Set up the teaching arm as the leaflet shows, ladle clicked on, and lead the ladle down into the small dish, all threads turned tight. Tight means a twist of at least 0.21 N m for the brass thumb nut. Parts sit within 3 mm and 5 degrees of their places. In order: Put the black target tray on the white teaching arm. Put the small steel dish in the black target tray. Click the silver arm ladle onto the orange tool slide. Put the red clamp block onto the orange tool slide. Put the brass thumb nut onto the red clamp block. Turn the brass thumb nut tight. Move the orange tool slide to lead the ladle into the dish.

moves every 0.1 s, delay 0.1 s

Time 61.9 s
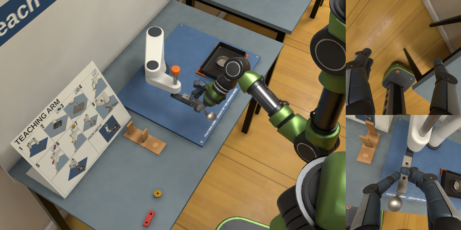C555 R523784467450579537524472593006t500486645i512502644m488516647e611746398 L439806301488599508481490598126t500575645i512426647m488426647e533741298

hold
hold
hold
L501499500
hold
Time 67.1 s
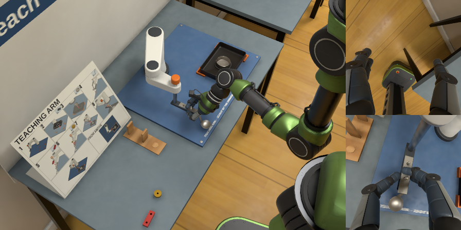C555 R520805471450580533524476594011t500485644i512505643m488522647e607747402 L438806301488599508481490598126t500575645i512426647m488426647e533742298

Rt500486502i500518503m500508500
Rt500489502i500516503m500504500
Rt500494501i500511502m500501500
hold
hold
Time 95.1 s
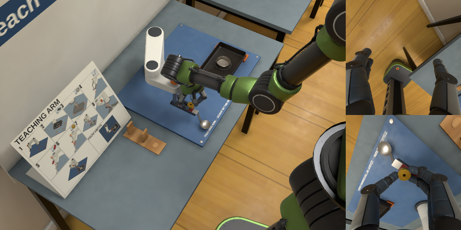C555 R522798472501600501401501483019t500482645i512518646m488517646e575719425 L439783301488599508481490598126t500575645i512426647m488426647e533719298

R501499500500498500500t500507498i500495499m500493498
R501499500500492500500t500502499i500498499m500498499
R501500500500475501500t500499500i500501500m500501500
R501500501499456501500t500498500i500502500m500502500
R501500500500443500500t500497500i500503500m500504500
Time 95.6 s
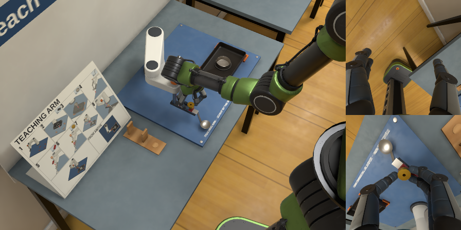C555 R521798472500600500405500467022t500480645i512520646m488518646e576720424 L439783301488599508481490598126t500575645i512426647m488426647e533719298

R501499500500438500500
R501499500501436500500i500502500
R501499500501436500500t500498500i500501500m500502500
R501500500501436500500t500498500
R501500500500437501500
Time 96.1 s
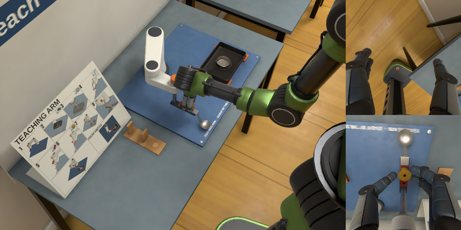C555 R521798472501600499470500405028t500477645i512523646m488522646e589723416 L439783301488599508481490598126t500575645i512426647m488426647e533719298

R501500500500438501500m500501500
R501499500500441502500
R500499500501458502500
R500499501501478502500
hold
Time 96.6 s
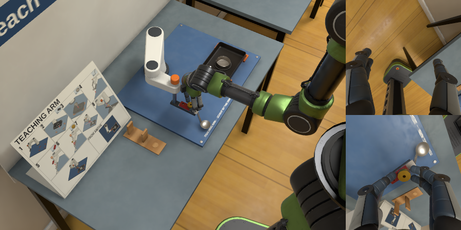C555 R521798472501600500549499413030t500476645i512523646m488523646e600724410 L439783301488599508481490598126t500575645i512426647m488426647e533719298

hold
hold
hold
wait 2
R502500499
hold
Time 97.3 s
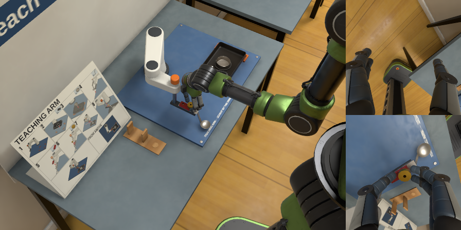C555 R521798472500600500551500414030t500476645i512523646m488523646e601724410 L439783301488599508481490598126t500575645i512426647m488426647e533719298

R502500499500499500500
hold
hold
R501499500
R501499500500501500500t500505500i500496500m500496500
R500499500500502500500
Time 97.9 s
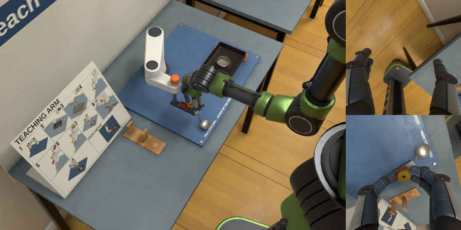C555 R521798472500600500552500415029t500476645i512523646m488523646e601724410 L439783301488599508481490598126t500575645i512426647m488426647e533719298

R500499501500509500500t500505500m500496500
R500499500500524500500t500502499i500500501m500499500
R501499500500541500500t500509496i500494498m500493498
R501499500500555500500t500517493i500488496m500487496
R501499500500563500500t500519492i500487495m500486495
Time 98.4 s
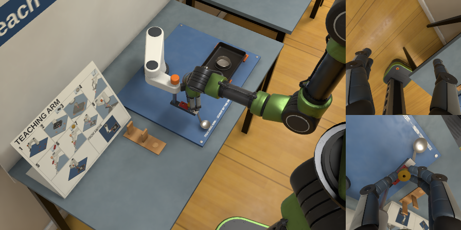C555 R521798472500600500522499403020t500481645i512518646m488518646e599724411 L439783301488599508481490598126t500575645i512426647m488426647e533719298

R501499500500567500500t500519492i500487495m500486495
R501499500501569500500t500518493i500488496
R501498500500569499500t500516493m500487495
R501498500500569499500t500516494
R500499500499568499500t500515494i500489496m500488496
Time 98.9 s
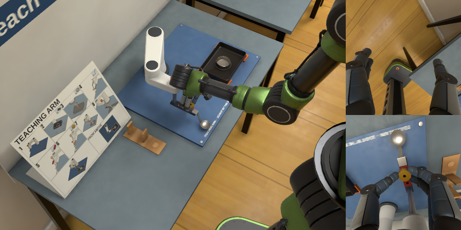C555 R522798472499600500429499429018t500483644i512518646m488518646e585723418 L439783301488599508481490598126t500575645i512426647m488426647e533719298

R501498500500558499500
R501498501499536499500
Rt500514494m500489496
R500499501499505500500t500514495
hold
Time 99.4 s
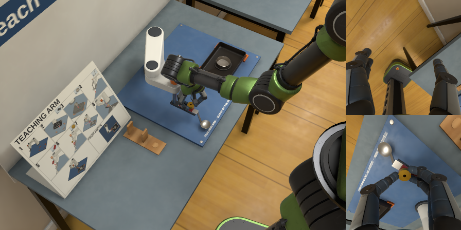C555 R522798472501600500401501484018t500483644i512518646m488518646e576719425 L438783301488599508481490598126t500575645i512426647m488426647e533719298

hold
hold
R500499501500497501500t500508497i500494498m500494498
R500499501500492501500t500501500i500499500m500499500
R500499501500474501500t500499500i500501500m500501500
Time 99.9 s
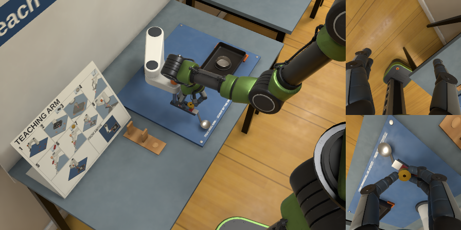C555 R522798472500600500401500483019t500482645i512518646m488518646e575719425 L439783301488599508481490598126t500575645i512426647m488426647e533719298

R500499501500456500500t500498500i500503500m500503500
R501499501500442500500t500498500m500504500
R501499500500438500500m500503500
R501499500501437500500
R501500499501436501500t500498500i500501500
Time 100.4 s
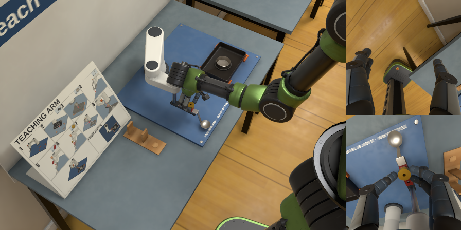C555 R521798472500600499436499423025t500479645i512521646m488522646e583722420 L439783301488599508481490598126t500575645i512426647m488426647e533719298

R501500500501436501500
R501500500500436501500i500501500
R501499500500438501500t500499500m500501500
R501499500501441501500t500499500i500501500
R501499500501458502500
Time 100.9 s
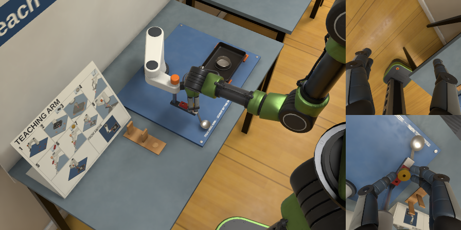C555 R521798472501600499525499403028t500477645i512522646m488522646e596724412 L439783301488599508481490598126t500575645i512426647m488426647e533719298

R500499501501478502500
hold
R501500500
hold
R501500500500500500500
hold
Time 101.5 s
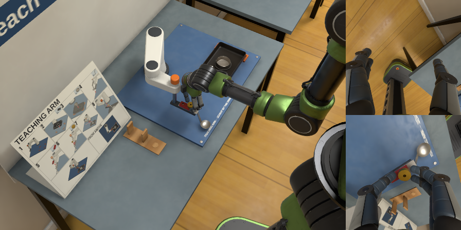C555 R521798472500600500551500414029t500476645i512523646m488523646e601724410 L439783301488599508481490598126t500575645i512426647m488426647e533719298

Rt500504500i500496500m500496500
R502500499500501500500
R502500499500509500500t500504500m500496500
R502500499500524500500t500501500i500499500m500499500
R501500500499541500500t500509497i500494498m500494498
R501500500500555500500t500513495i500491497m500491497
R501500500500563500500t500513495m500491497
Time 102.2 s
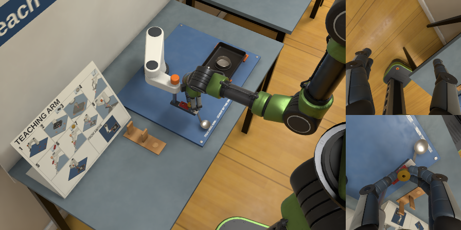C555 R521798472500600499530499405021t500480645i512518646m488519646e599724411 L439783301488599508481490598126t500575645i512426647m488426647e533719298

R501499500501567500500t500514494i500492497m500491497
R501499500500568500500t500515494i500490497m500489497
R501499500500568499500t500516493i500488496m500488496
R501498500500568499500t500518492i500487495m500486495
R501498500499568499500
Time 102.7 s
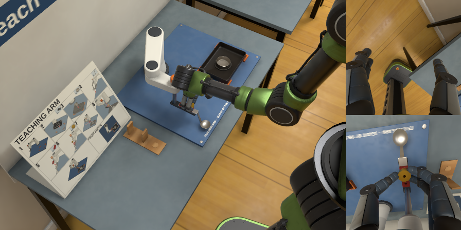C555 R522798472499600500438499422018t500482644i512517645m488518646e585723418 L439783301488599508481490598126t500575645i512426647m488426647e533719298

R501498500499558499500t500517493
R501498501499537499500
hold
hold
hold
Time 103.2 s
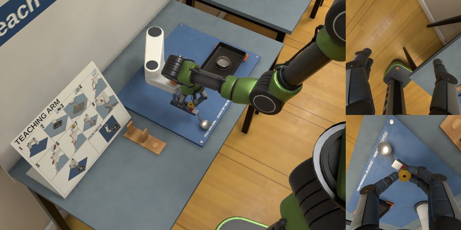C555 R522798472500600500401500483018t500482644i512517645m488518646e576720425 L438783301488599508481490598126t500575645i512426647m488426647e533719298

hold
R500499500500498500500t500509497i500493498m500492498
R500499500500492500500t500501500i500499500m500499500
R500499500500474501500t500499500i500501500m500501500
R500499501499456501500t500498500i500503500m500503500
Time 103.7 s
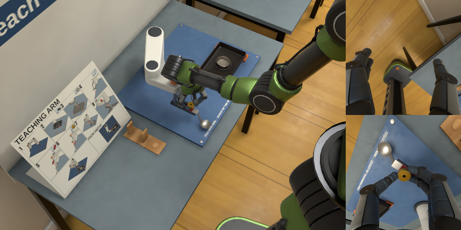C555 R522798472500600500402500478020t500481645i512518646m488518646e576719425 L439783301488599508481490598126t500575645i512426647m488426647e533719298

R501499501500443500500
R501499500500438500500t500500499
R501499500501436500500
R501500500501436500500
R500500500501436501500
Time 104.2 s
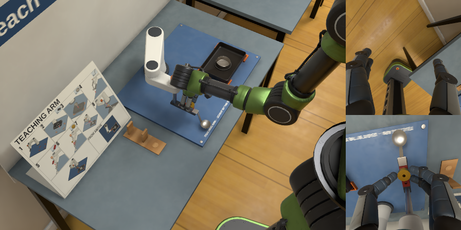C555 R522798472500600499452499412024t500479644i512520646m488521646e586723418 L439783301488599508481490598126t500575645i512426647m488426647e533719298

R501500499500437501500
R501499499500438501500
R501499500501441501500
R500499501501458502500t500501500
R500499501501478502500
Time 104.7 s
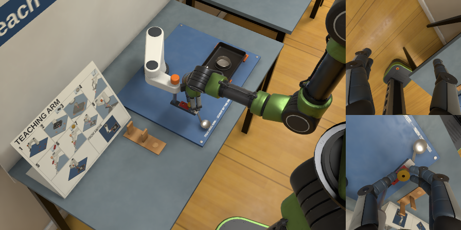C555 R521798472501600500542499409025t500478644i512520646m488521646e599724411 L439783301488599508481490598126t500575645i512426647m488426647e533719298

hold
hold
hold
Rt500500502i500499501m500498501
R502500499499504501500t500501502i500497501m500496501
R502501499499518500500t500502501
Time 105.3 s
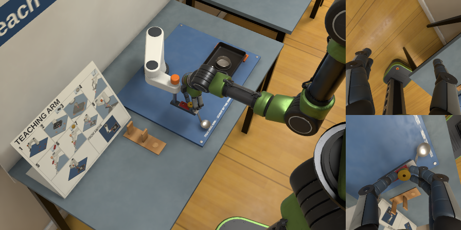C555 R521798472500600500552500414024t500479645i512520646m488520647e601724410 L439783301488599508481490598126t500575645i512426647m488426647e533719298

R502501499499534500500t500507498i500495499m500494498
R501500500500550499500t500515494i500490496m500490496
R501500500500561500500t500517493i500489496m500489496
R501499500500567499500t500517493m500489496
R501499500500568499500t500515494i500491497
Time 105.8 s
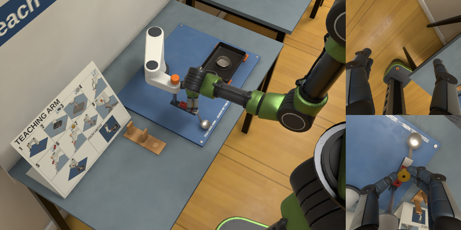C555 R522798472499600499492499400018t500481645i512516646m488517646e596724413 L439783301488599508481490598126t500575645i512426647m488426647e533719298

R501499500500568499500t500514495m500490497
R501498499500568499500
R501498500500569499500
R501498500499565499500
R501498500499546498500
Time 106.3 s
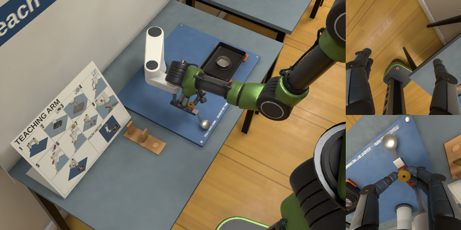C555 R522798472499600500411499455018t500481644i512516646m488517646e581721421 L439783301488599508481490598126t500575645i512426647m488426647e533719298

hold
R501498500499508499500t500512496i500491497
hold
Ri500492497m500490497
Rt500507498i500495499m500494498
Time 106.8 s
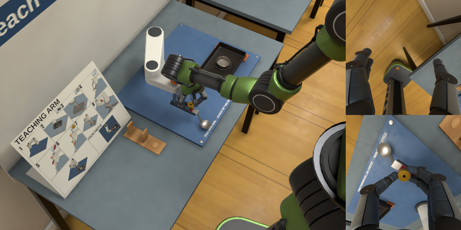C555 R522798472500600500401500484018t500482645i512517646m488517646e576719425 L439783301488599508481490598126t500575645i512426647m488426647e533719298

R501499500500498500500t500502499i500498499m500498499
R501499500500492500500t500499500i500501500m500501500
R501499500500474501500t500498500i500502500m500502500
R501499501500456501500t500497500i500503500m500503500
R501500500500443501500
R501500500501438500500i500502500m500503500
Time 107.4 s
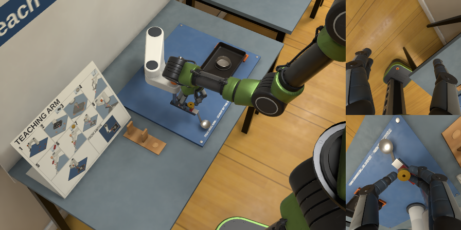C555 R522798472499600499409499459024t500478645i512519646m488520647e578721423 L439783301488599508481490598126t500575645i512426647m488426647e533719298

R501500500501437500500t500499500i500502500
R501499500501436501500t500499500i500502500
R501499500501436501500
R501499500501437501500
R501500500501438501500t500499500i500501500
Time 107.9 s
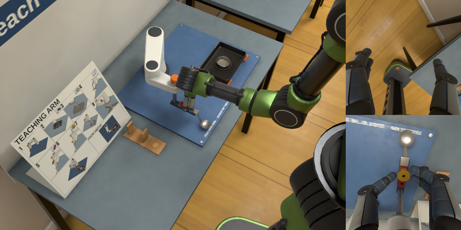C555 R521798472500600498480498402029t500477645i512522646m488523647e592724415 L439783301488599508481490598126t500575645i512426647m488426647e533719298

R501499500501441502500
R500499501501458502500
R500499501501478502500
hold
R501500500
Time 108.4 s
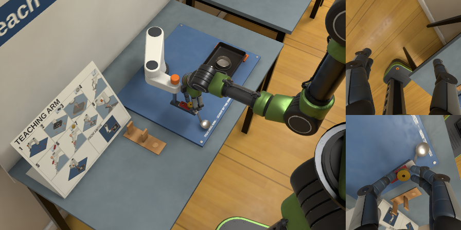C555 R521798472500600500551500414030t500476645i512523646m488523647e600724410 L439783301488599508481490598126t500575645i512426647m488426647e533719298

hold
Rt500503500i500497500m500496500
Rt500504500i500495500m500495500
R501499500500503501500t500504500m500495500
R501499500500516500500t500500501i500499500m500499500
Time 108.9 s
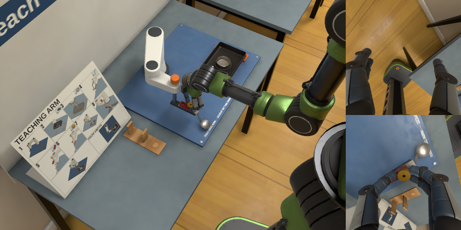C555 R521798472500600500552500414024t500479645i512520646m488519647e601724410 L439783301488599508481490598126t500575645i512426647m488426647e533719298

R502500500500533500500t500505498i500496498m500495498
R501500500500549500500t500511496i500492498m500491497
R501500500500560500500t500509497i500495499m500493498
R501499500500566500500t500509497i500495499m500492498
R501499500500568499500t500511496i500494498m500491497
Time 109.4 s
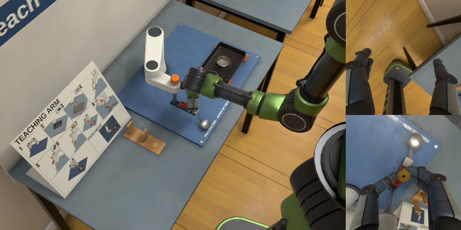C555 R521798472499600499494499400020t500480645i512516646m488518646e596724412 L439783301488599508481490598126t500575645i512426647m488426647e533719298

R501499500500569499500t500513495i500493497m500490496
R501499500500568499500t500513495i500491497m500488496
R501499500499568499500t500515495i500490497m500487496
R501499500499566499500t500516494i500489496m500486495
R502498500499548499500
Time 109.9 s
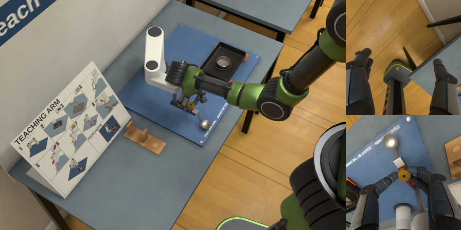C555 R522798472499600500412499453018t500481644i512516646m488517646e581721421 L439783301488599508481490598126t500575645i512426647m488426647e533719298

R502498500499526499500t500515494
Rm500487495
Rt500514495i500490496
Rt500513495
Rt500511496i500492497m500490496
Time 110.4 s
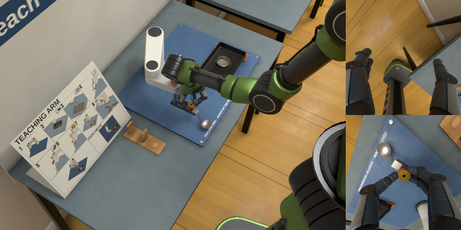C555 R522798472500600500401500484018t500481644i512516646m488517646e576719425 L439783301488599508481490598126t500575645i512426647m488426647e533719298

R501499500500498500500t500504499i500497499m500496499
R501499500500493500500t500499500i500501500m500501500
R500499500500476501500t500498500i500502500m500502500
R500499500500458501500t500497500i500503500m500503500
R501500500500444500500
R501499500501438500500
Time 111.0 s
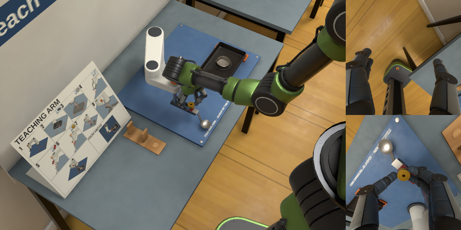C555 R522798472499600499408499461024t500478645i512519646m488520646e578720423 L439783301488599508481490598126t500575645i512426647m488426647e533719298

R501499500501437500500
R501499500501437501500i500502500m500502500
R501500500501437501500t500499500
R501500500501436501500i500502501
R501500500501437501500t500499501
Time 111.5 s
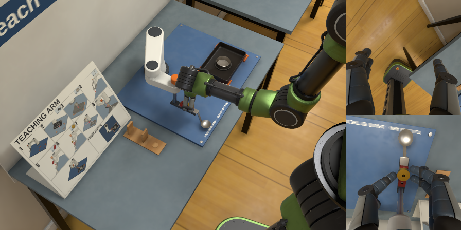C555 R521798472500600499477499403028t500477645i512521646m488522646e592724415 L439783301488599508481490598126t500575645i512426647m488426647e533719298

R501499501501440502500
R500499501501456502500
R500499501501476502500
hold
hold
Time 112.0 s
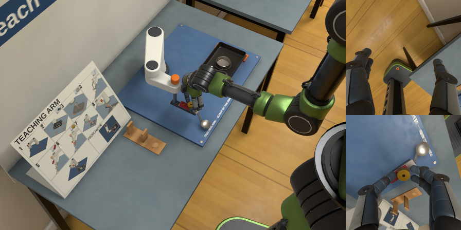C555 R521798472500600500551500414030t500476646i512523647m488523647e601724410 L439783301488599508481490598126t500575645i512426647m488426647e533719298

hold
R501499500500501500500t500503500i500497500m500498500
R501499500500505500500t500506500i500495500m500495500
R501499500500518500500t500505500i500495500
R502500500500534500500t500503499i500497499m500498499
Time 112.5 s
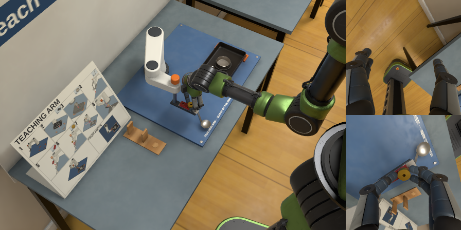C555 R521798472500600500549500413023t500480646i512520647m488520647e601724410 L439783301488599508481490598126t500575645i512426647m488426647e533719298

R502500500500550500500t500509496i500494497m500495498
R501500500500561500500t500514494i500491496m500492497
R501499500500566500500t500513495
R501499499500568499500t500515494i500490497m500490497
R501498499500569499500t500516493i500489496m500489496
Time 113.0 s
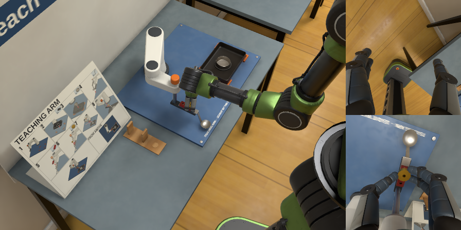C555 R522798472499600500472499404018t500482645i512517645m488518646e593724414 L439783301488599508481490598126t500575645i512426647m488426647e533719298

R501498499499569499500t500517493i500488496m500488496
R501498499499569499500
R501498499499565499500
R501498500499545499500
R501498500499523499500
